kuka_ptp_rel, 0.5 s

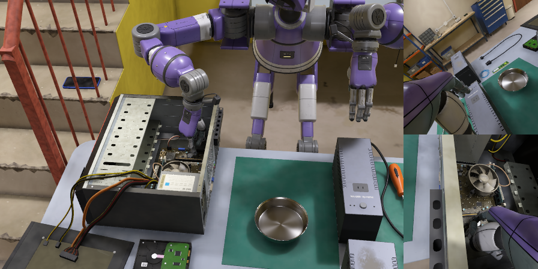R joints 133 68 -94 116 85 -89 88, 464 -259 59, -37 32 -87, 67 -55 -49, 0, tips 32 78 94, 29 109 122, 6 40 64, -10 37 59. L joints 149 47 -73 103 81 -98 53, 551 176 309, 0 0 -100, -100 0 0, 96, tips 15 12 123, 21 -106 124, 4 -106 125, -13 -107 122. Torso joints 241. Camera 1593 -17 1194, -70 -15 -70, -15 99 -7

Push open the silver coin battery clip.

R: PTP_REL {A1 3.97, A2 -0.21, A3 -2.10, A4 -0.01, A5 1.96, A6 -0.67, A7 0.01}
L: PTP_REL {A1 0.29, A2 -0.01, A3 0.14, A4 -0.06, A5 0.16, A6 -0.22, A7 -0.05}
SET_torso({t1 -1.7})
